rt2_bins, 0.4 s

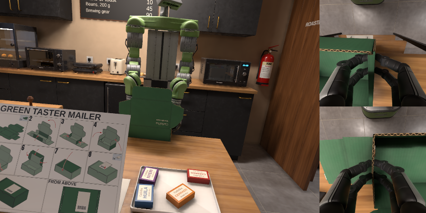R 559 -111 817, 0 0 -100, 1 100 0, 0, tips 18 -7 146, 18 7 146, -18 7 146, -18 -7 146. L 542 117 810, 12 -8 -99, 3 100 -7, 4, tips 19 10 142, 18 -9 142, -18 -10 142, -18 10 143. Base. Camera 1579 86 1243, -96 -4 -28, -6 100 8

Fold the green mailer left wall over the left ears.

0 128 128 128 128 128 128 255 128 128 128 128 128 128 128 128 128 128 128 128 128 128 122 128 128 128 255 128 133 130 128 123 130 128 123 130 128 135 132 128 128 128
